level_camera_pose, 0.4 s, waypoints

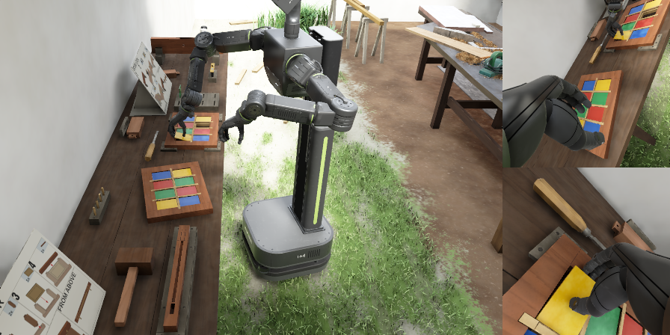R -323 1035 1820, 12 99 1, -99 12 -2, 32, tips 13 17 105, 18 61 106, 3 62 106, -10 63 103, -23 64 92. L -50 809 1396, 0 100 0, 87 0 -49, 39, tips 13 -14 105, 17 -65 106, 3 -65 105, -11 -66 102, -23 -68 92. Base. Camera 1076, 1 55 83, 100 -2 0
R419759705512599501401512498032t500500500i500500500m500500500r500500500l500500500 L488702599500600500587500451039t500500500i500500500m500500500r500500500l500500500 B500500500

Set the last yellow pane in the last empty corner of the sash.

R418759705510599501401510498042t500496500i499507500m500504500r500504500l500504500
